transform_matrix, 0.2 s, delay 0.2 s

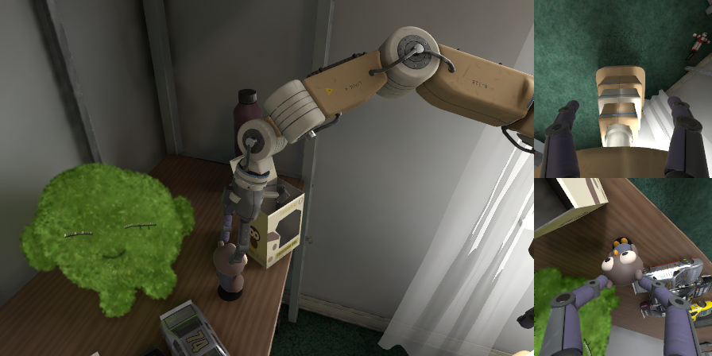R 566 -482 891, 30 -1 -96, 13 99 3, 44, tips 0 -30 146, 0 30 147. L 282 -32 976, 0 0 -100, 0 -100 0, 126, tips 0 75 146, 0 -74 147. Camera 729 -17 1394, -38 -73 -57, -89 45 2
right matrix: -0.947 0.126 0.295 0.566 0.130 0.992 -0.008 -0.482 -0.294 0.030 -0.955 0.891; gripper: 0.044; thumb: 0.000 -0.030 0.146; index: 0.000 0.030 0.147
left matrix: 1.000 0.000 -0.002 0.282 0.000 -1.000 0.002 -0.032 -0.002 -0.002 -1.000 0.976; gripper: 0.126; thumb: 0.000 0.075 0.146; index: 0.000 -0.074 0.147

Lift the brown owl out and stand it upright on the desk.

right matrix: -0.947 0.127 0.294 0.565 0.130 0.991 -0.008 -0.482 -0.292 0.031 -0.956 0.891; gripper: 0.052; thumb: 0.000 -0.035 0.146; index: 0.000 0.035 0.147
left matrix: 1.000 0.000 -0.002 0.282 0.000 -1.000 0.001 -0.032 -0.002 -0.001 -1.000 0.976
